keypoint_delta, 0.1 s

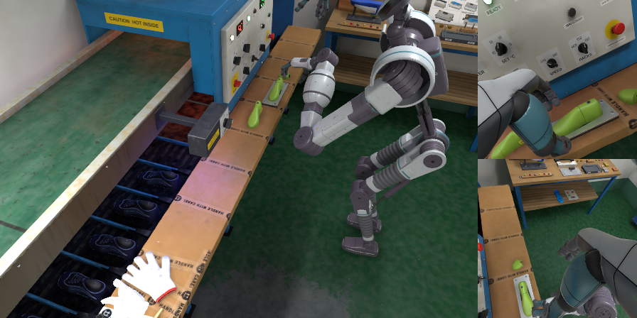R 343 783 1944, -44 90 2, 82 39 42, 119, tips 21 -14 152, 30 130 154, 6 130 155. L 290 1120 1889, -22 94 25, 89 30 -34, 67, tips 21 -14 153, 30 -102 154, 6 -102 155. Base. Camera 1274, 0 67 74, 100 0 0

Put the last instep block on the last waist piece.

done
